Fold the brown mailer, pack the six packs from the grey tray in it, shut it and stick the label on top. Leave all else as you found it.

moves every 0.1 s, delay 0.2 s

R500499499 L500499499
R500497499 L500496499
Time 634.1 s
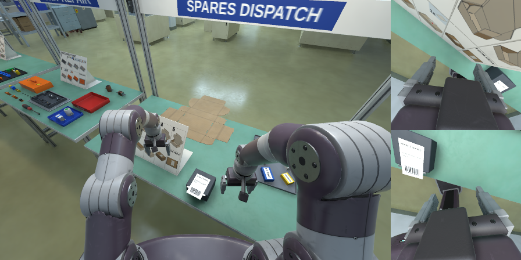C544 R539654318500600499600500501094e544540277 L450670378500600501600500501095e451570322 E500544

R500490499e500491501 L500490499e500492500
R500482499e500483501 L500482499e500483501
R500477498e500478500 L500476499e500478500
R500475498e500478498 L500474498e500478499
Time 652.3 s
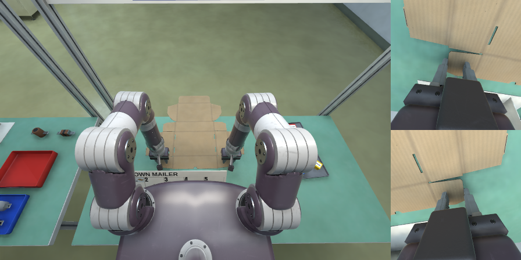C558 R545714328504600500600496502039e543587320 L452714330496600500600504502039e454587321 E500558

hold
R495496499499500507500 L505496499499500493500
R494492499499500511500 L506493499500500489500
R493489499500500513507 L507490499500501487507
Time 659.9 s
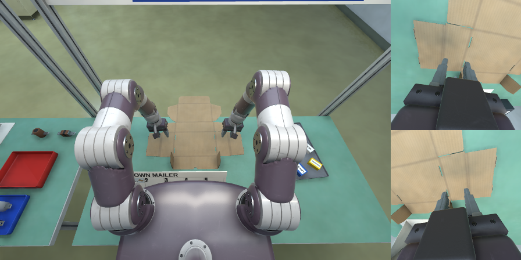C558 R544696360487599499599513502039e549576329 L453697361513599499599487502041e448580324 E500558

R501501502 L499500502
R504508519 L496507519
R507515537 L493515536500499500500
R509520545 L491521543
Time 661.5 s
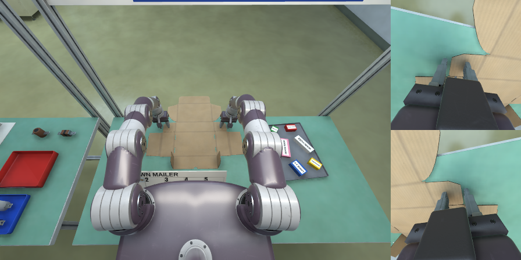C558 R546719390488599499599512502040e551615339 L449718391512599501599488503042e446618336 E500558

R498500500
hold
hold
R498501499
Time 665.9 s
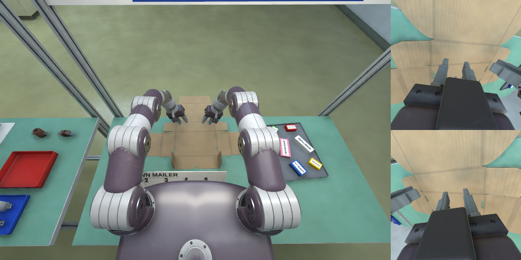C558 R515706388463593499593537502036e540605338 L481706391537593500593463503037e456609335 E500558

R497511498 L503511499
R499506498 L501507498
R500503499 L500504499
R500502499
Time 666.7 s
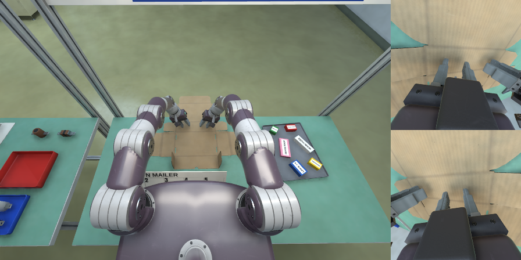C558 R512715388462593499593538502036e539614338 L483715391538592501592462502037e457619335 E500558

R507473498501500493500 L493473498500500507500
R511465498500500491500 L489465498500500509500
R520462499500500490500 L480462499500500511500
R529464499500500489500 L471464498499500512500
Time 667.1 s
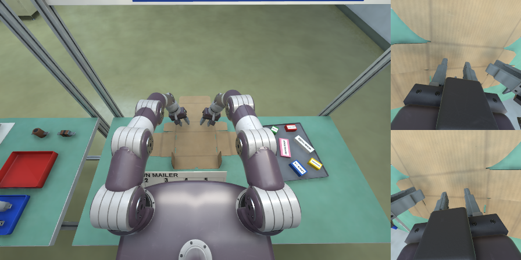C558 R513710388466594499594534502041e538606337 L482710390534594501594466502041e458610335 E500558

R538478493499500490500 L463478489499500510500
R544494485499500493500 L458493480499501507500
R546503477500500495500 L456502473499501504500
R547505472500500496500 L455505470500500503500
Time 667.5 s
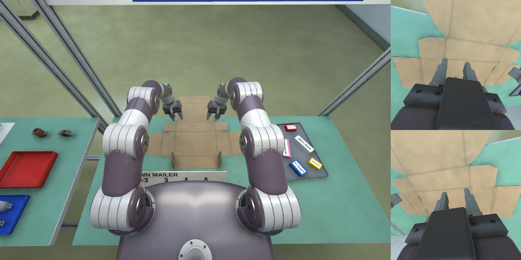C558 R526695388482598500598518502041e540591336 L470695389518598501598482503041e456594334 E500558

R547508469 L454508468
R546512468 L455512468499500502500
R543518470 L458518470
R541525472 L461525471
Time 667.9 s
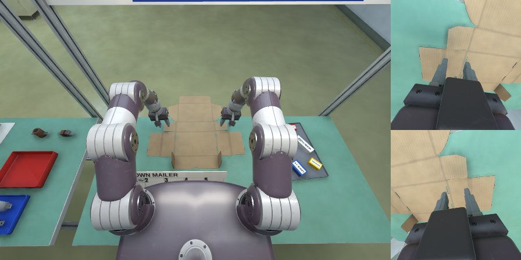C558 R546697377487599500599513502041e551585334 L450697377514599501599486502041e446587330 E500558

R537530473 L465530473
R533532475 L469532474
R523528482500500499500 L478527480
R513522489 L487521488
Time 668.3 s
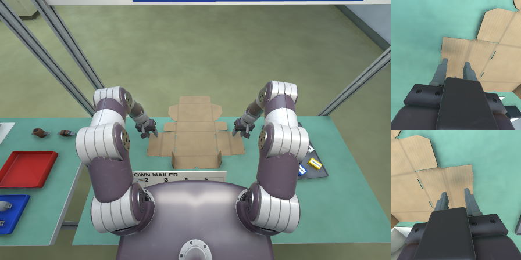C558 R563708365486599500599514502041e563589332 L433707365513599500599487503041e435592328 E500558

R505515494 L495515494
R500510497 L500510498
R496505499 L504506499
R494503499 L506503499
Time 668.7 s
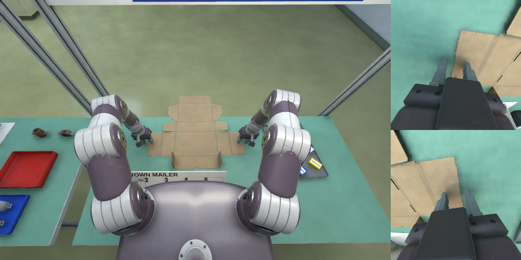C558 R570717360487599500599513502041e569597332 L427717360513599500599487503041e430599327 E500558

R490503499 L510504499
R488503499 L512504499
R492503500 L509503499
L506503500
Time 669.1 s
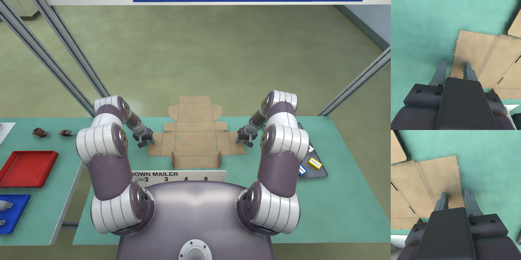C558 R568719361488599500599512502041e567598334 L429719360511599500599489503042e431600329 E500558

L504503500
hold
hold
R496501501 L505502500
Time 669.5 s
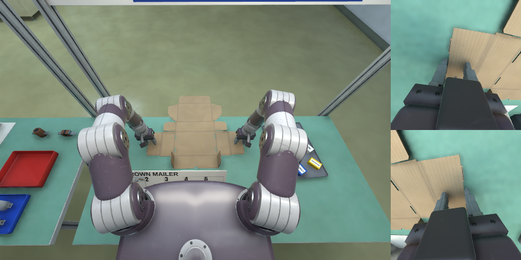C558 R567719361489599499599511502042e566598334 L430719361511599500599489503042e433600329 E500558

R495499501 L506500500
R495496500 L505497500
R495491499 L505492499
R494487498 L506487497
R492485497 L508485496
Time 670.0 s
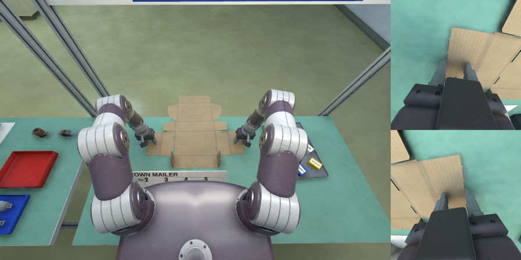C558 R566718360489599500599511502043e565597333 L431718360511599500599489503043e433599328 E500558

R489483497 L512484497
R485483497 L515484497
R480483497 L520483497500500497506
R475484497499500503506 L525484497
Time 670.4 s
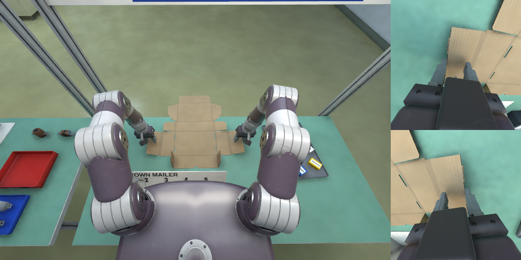C558 R565712360489599500599511502044e564591332 L432712360510599501599490502044e434593327 E500558

R472485498 L525485500500500499515
R473485499 L525485501
R475488499 L525488499
R478491498500500500505 L522492498499500499489
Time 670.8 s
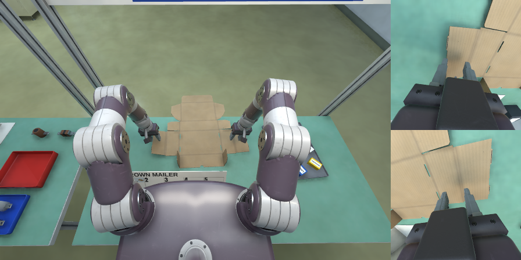C558 R555704360488599500599512502040e558584331 L441705360512599501599488503042e440586326 E500558

R485491498 L515491499
R492489500500500501507 L508488500
R498486503 L502487502500500499504
R501487507500500502496 L498487507
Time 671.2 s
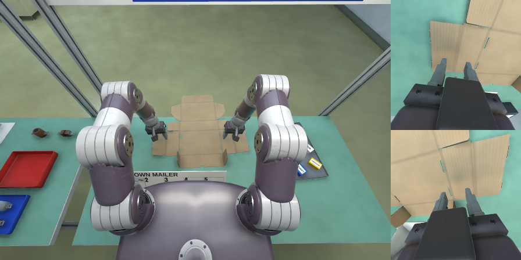C558 R546700359488599500599512502045e551579330 L450700360512599500599488503045e446582326 E500558

R505491522500500504500 L494491522500500496495
R508496537500499505495 L491496537500500494492
R509499541499500506500 L490499542500500494500
R508499537500500506500 L490499538501500494500
